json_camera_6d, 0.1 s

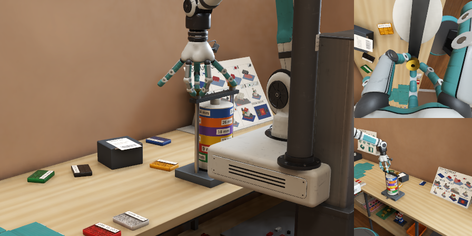R 61 -83 1765, 0 97 25, 0 25 -97, 27, tips 0 -22 147, 112 -37 129, 13 18 147, -12 17 147, -112 -36 130. Base. Camera 646, 0 -97 -25
{"arm": {"position": [0.061, -0.083, 1.765], "rotation": [1.000, 0.003, -0.003, -0.004, 0.247, -0.969], "gripper": 0.027, "thumb": [0.000, -0.022, 0.147], "index": [0.112, -0.037, 0.129], "middle": [0.013, 0.018, 0.147], "ring": [-0.012, 0.017, 0.147], "little": [-0.112, -0.036, 0.130]}, "base": [0.000, 0.000, 0.000]}

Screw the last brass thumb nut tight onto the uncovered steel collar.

{"arm": {"position": [0.061, -0.084, 1.765], "rotation": [0.907, 0.105, -0.409, -0.422, 0.223, -0.879], "gripper": 0.010, "thumb": [0.000, 0.004, 0.131], "index": [0.106, -0.035, 0.134], "middle": [-0.001, -0.002, 0.134], "ring": [0.000, 0.000, 0.134], "little": [-0.106, -0.035, 0.135]}, "base": [0.000, 0.000, 0.000]}
